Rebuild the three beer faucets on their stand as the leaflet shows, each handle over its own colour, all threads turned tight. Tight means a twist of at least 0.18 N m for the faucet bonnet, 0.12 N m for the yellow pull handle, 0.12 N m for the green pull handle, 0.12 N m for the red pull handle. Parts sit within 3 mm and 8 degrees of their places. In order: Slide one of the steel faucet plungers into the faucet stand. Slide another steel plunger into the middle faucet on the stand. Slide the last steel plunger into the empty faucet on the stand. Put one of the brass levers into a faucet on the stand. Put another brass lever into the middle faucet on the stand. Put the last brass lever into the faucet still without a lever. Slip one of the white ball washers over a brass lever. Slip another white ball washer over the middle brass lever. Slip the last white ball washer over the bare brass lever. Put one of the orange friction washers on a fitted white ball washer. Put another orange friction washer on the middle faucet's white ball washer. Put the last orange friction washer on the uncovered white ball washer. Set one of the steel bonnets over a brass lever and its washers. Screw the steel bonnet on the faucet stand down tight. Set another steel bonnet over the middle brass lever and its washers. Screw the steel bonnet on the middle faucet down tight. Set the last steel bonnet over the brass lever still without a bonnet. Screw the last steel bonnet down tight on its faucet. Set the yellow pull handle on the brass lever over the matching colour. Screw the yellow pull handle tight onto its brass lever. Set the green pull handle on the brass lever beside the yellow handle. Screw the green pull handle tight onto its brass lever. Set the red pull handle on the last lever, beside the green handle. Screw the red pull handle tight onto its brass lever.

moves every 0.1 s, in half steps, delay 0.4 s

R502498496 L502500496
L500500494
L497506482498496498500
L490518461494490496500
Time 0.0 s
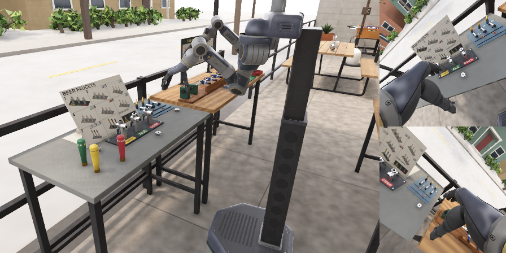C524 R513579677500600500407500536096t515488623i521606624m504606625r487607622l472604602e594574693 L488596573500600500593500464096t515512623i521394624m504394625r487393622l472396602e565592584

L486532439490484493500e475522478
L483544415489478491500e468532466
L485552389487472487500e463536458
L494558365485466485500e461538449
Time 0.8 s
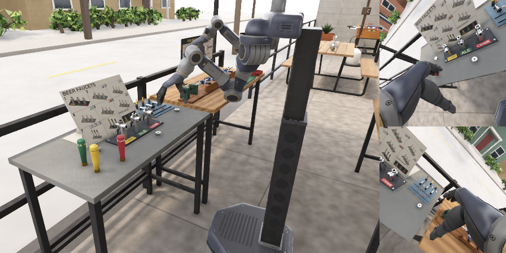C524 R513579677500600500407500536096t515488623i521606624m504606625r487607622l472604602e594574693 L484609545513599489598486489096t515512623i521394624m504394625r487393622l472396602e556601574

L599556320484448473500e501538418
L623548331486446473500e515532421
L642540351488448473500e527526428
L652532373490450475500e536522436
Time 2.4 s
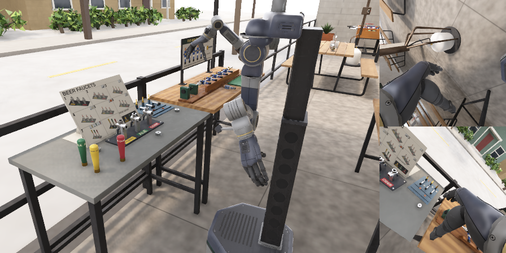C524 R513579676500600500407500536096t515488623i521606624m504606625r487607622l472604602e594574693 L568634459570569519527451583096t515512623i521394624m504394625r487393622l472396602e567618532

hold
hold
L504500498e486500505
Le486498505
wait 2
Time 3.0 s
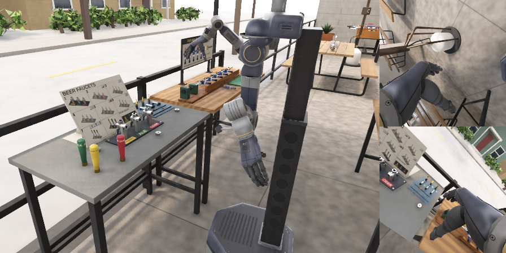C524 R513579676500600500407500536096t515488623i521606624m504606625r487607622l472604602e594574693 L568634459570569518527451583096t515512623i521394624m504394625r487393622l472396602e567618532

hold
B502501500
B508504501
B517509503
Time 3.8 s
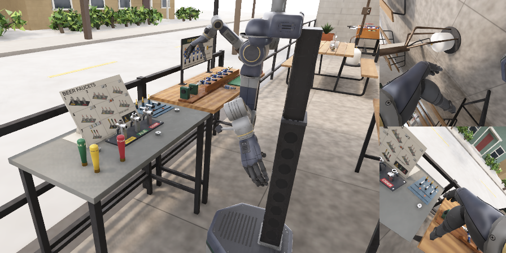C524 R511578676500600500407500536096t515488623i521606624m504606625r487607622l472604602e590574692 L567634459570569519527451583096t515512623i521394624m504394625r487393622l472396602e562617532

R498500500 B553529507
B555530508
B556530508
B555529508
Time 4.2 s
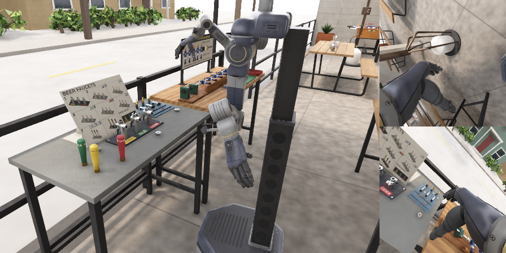C524 R489579672500600500406500534096t515488623i521606624m504606625r487607622l472604602e566574689 L549634456569569520525451583096t515512623i521394624m504394625r487393622l472396602e542617529

B552528508
B547525507
B541522506
B534518505
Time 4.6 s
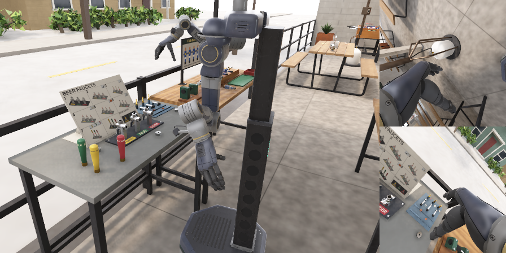C524 R458579666500600500405500532096t515488623i521606624m504606625r487607622l472604602e536574685 L524634451569569521523451584096t515512623i521394624m504394625r487393622l472396602e515617524

B526514504
B517509502
hold
hold
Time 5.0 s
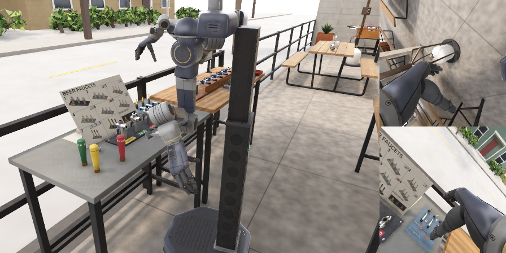C524 R433579659500600500405500530096t515488623i521606624m504606625r487607622l472604602e513574681 L503634446569569523521450584096t515512623i521394624m504394625r487393622l472396602e495617519

hold
hold
hold
hold
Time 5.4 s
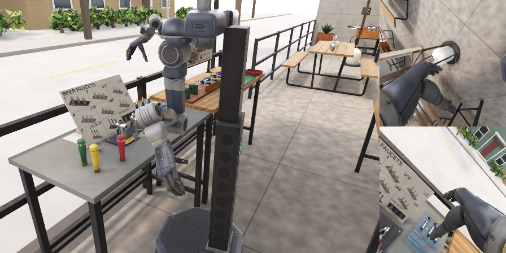C524 R426579657500600500404501530096t515488623i521606624m504606625r487607622l472604602e507574680 L497634444569569523521450584096t515512623i521394624m504394625r487393622l472396602e490618518

hold
hold
hold
hold
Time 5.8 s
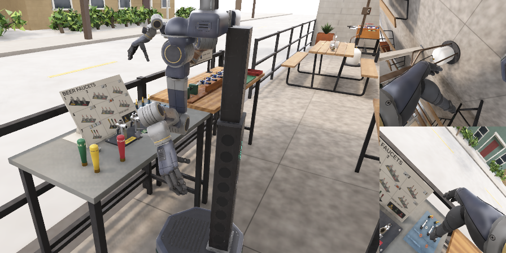C524 R427579658500600500404500530096t515488623i521606624m504606625r487607622l472604602e507574680 L498634445568569523521451584096t515512623i521394624m504394625r487393622l472396602e490617518

hold
Re509480511
Re521458521
Re527448524
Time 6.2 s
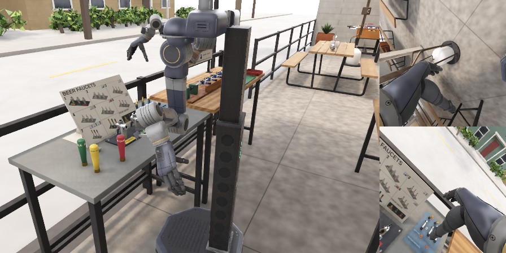C524 R427579658500600500404500530096t515488623i521606624m504606625r487607622l472604602e507574680 L498634445568569523521451584096t515512623i521394624m504394625r487393622l472396602e490617518

Re527446522
Re519458515
hold
hold
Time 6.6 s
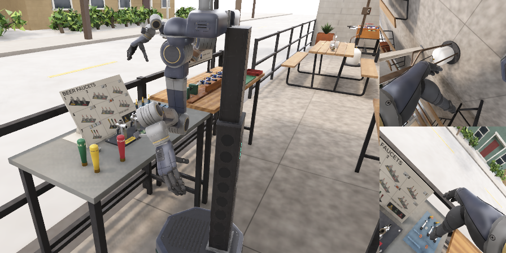C524 R427579658500600500404500530096t515488623i521606624m504606625r487607622l472604602e511567684 L498634445569569523521451584096t515512623i521394624m504394625r487393622l472396602e490617518

hold
Rm500499500
Ri498500500m500485500r500492501l500499501
Ri496500500m500453485r500462496l502480507
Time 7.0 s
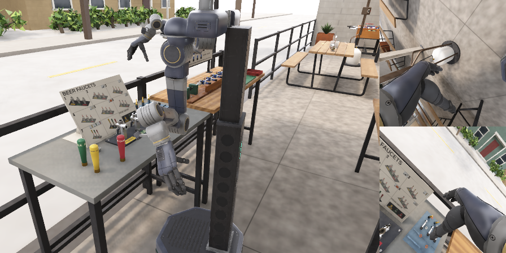C524 R427579658500600500405500530096t515488623i521606624m504606625r487607622l472604602e514562686 L498634445569569523521451584096t515512623i521394624m504394625r487393622l472396602e491618518

Ri495500500m501445465r502438471l505448498
Rm502460454r502448450l507438471
Ri498500500m502484465r503476452l505460452
Rr501496474
Rl500501483
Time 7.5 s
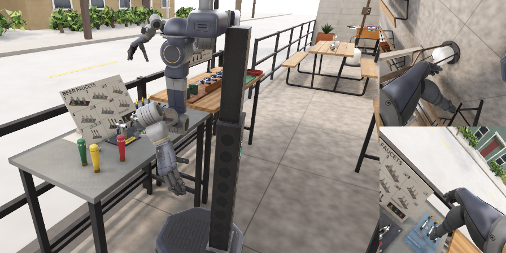C524 R427579658500600500405500530085t515488623i518605624m504571618r487579621l473591608e514562686 L498634445568569523521451584096t515512623i521394624m504394625r487393622l472396602e490617518

Rr500500498l501500498
R502508502500496500500t500508501i500492501r500500499l500501498
R505522508500486502500t500512501i500489501
R507536512500478502500t500513501i500488501
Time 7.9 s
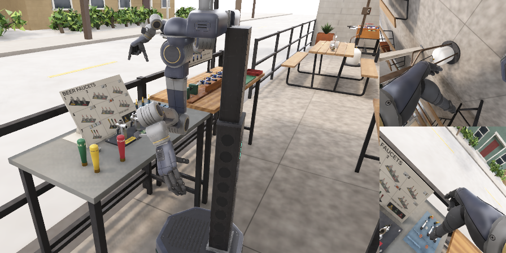C524 R427579658500600500404500530072t515488623i515605624m506544575r490540568l478538563e514562686 L498634445568569523521451584096t515512623i521394624m504394625r487393622l472396602e490617518

R507546514500474502500t500513500i500487500
R507554516500472502500t500513500i500486500
R507560516500470502500t500513500i500488500e539538484
R507564516500468502500t500512500i500487500
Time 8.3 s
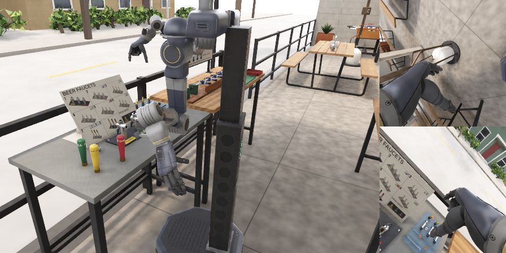C524 R427582659500600500403500523057t515497624i515596625m506544574r490540566l478539560e518566685 L498634445569569523521451584096t515512623i521394624m504394625r487393622l472396602e490618518

R507564516500466502500t500510500i500488500
R507564516498466502500t500509500i500490500
R507564516500466502500t500508500i500496500
R507566516500466502500t500502499i500496499
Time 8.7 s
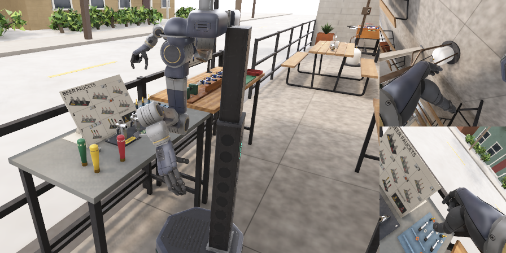C524 R428595663499600499400499500033t515513624i515580625m506544574r490540566l478539560e526575681 L498634445568569523521451584096t515512623i521394624m504394625r487393622l472396602e491618518

R507566516500466502500t501514497i502483496m500500497r500500498l501500498e505520488
R507564516500466502500t500502500i500497500m500499500r500500499l501500500e499514490
R507564516500466504500t501513497i501490497m500500498r500500498l501500499e493514490
R507564514500466504500t499495501i498509502m500500502r500500501l500500501 Le500500500
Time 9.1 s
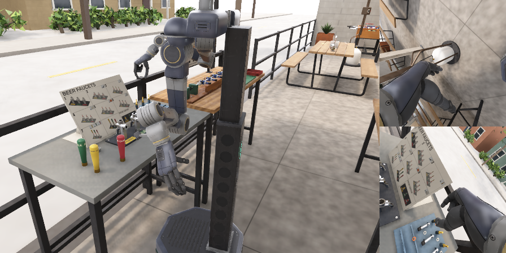C524 R429610667498600498403498474017t515524624i516569625m506544574r490540566l478539560e529582677 L498634445568569523521451584096t515512623i521394624m504394625r487393622l472396602e491618518

R505564514500466502500m500500501
R505564512500466502500t499492502
R505564512500466502500
R505564512500466502500i500501500
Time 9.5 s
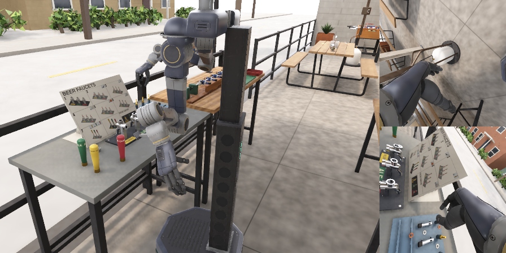C524 R430625671497600496413495450002t516534622i517558623m506543573r490540565l479539559e528586674 L498634445568569523521451584096t515512623i521394624m504394625r487393622l472396602e490617519

R505564512500466502500
R505556510502470502500
R504542506502478502500
R504530504500484502500e472494502
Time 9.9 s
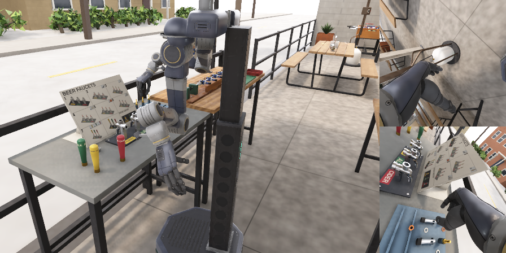C524 R431639674497600495429494430014t515526624i515567625m507543574r490540566l479539560e520588673 L498634445568569523521451584096t515512623i521394624m504394625r487393622l472396602e490618518

R504524502500486500500
R502514502
R500504500
R502500498500498502500
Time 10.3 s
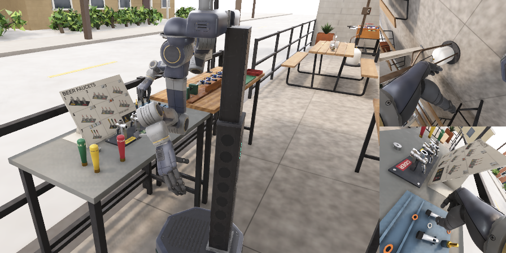C524 R432651676496600494445493417015t515525624i515567625m507543574r490540566l479539560e513588673 L498634445568569523521451584096t515512623i521394624m504394625r487393622l472396602e490618518

hold
R502498498500500500500
hold
hold
